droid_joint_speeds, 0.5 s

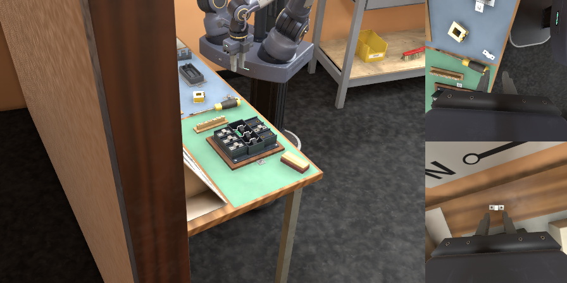R joints 19 42 -33 58 13 56 -10, 547 -586 943, 25 -12 -96, -58 -81 -5, 28. L joints 4 18 24 108 -29 66 -70, 401 158 998, 0 0 -100, -97 25 0, 28. Torso joints 499. Base. Camera 1697 979 1915, -62 -45 -64, -58 81 0

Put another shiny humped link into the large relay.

[0.00, 0.00, 0.00, 0.00, 0.00, 0.00, 0.00, 0.74, 0.01, 0.16, 0.10, -0.06, -0.10, -0.03, -0.54, 0.75, 0.000, 0.000, 0.000, 0.000]
